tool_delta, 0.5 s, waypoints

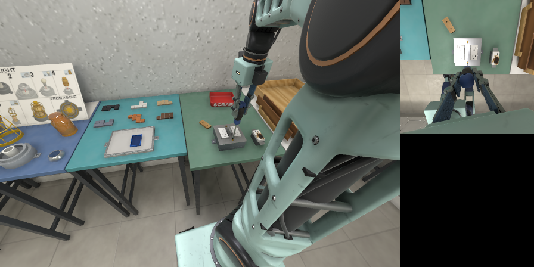R 149 327 443, -2 100 3, 91 0 42, 31. Base. Camera 549, 0 71 70, 100 0 0

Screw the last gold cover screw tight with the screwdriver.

R501497502495500635470
